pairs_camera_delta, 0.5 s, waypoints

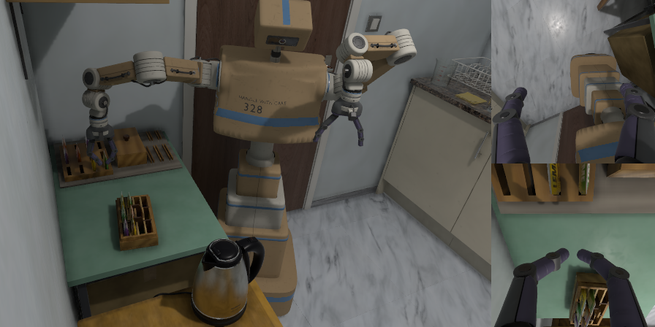R -516 -8 1431, -7 87 49, 91 -14 38, 10, tips 0 -14 146, 0 13 146. L 303 -75 1280, -10 83 54, -99 -9 -5, 126, tips 0 75 146, 0 -74 147. Base. Camera 937, 10 -83 -54

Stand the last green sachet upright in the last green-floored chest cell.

R: position x=-29 y=-55 z=+81 rotation rx=-1.7 ry=-2.1 rz=-1.8 grip=-1 thumb thumb_x=+0 thumb_y=+0 thumb_z=+0 index index_x=+0 index_y=-1 index_z=+0 | L: position x=+0 y=+0 z=+0 | base forward=+0 left=+0 turn_left=+0.0
